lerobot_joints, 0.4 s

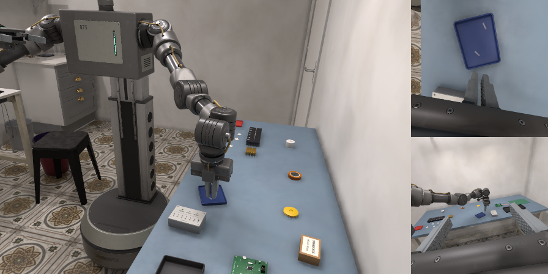R joints 50 37 -18 134 -57 6 -93, 435 -71 439, 16 98 -7, 98 -15 11, 110. L joints 54 32 25 32 -49 -101 6, 568 608 57, -14 1 -99, 6 100 0, 7. Torso joints 761. Camera 1260 738 549, -89 -20 -40, -24 97 4
{"right_j1.pos": 50.2, "right_j2.pos": 37.0, "right_j3.pos": -17.7, "right_j4.pos": 134.0, "right_j5.pos": -56.7, "right_j6.pos": 6.5, "right_j7.pos": -93.1, "right_grip.pos": 100, "left_j1.pos": 53.8, "left_j2.pos": 32.0, "left_j3.pos": 24.6, "left_j4.pos": 31.6, "left_j5.pos": -49.2, "left_j6.pos": -101.4, "left_j7.pos": 6.5, "left_grip.pos": 7, "t1.pos": 761.0}

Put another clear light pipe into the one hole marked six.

{"right_j1.pos": 50.2, "right_j2.pos": 37.0, "right_j3.pos": -17.7, "right_j4.pos": 134.0, "right_j5.pos": -56.7, "right_j6.pos": 6.5, "right_j7.pos": -93.1, "right_grip.pos": 100, "left_j1.pos": 46.0, "left_j2.pos": 27.4, "left_j3.pos": 38.5, "left_j4.pos": 47.1, "left_j5.pos": -48.5, "left_j6.pos": -106.9, "left_j7.pos": 32.9, "left_grip.pos": 8, "t1.pos": 760.9}
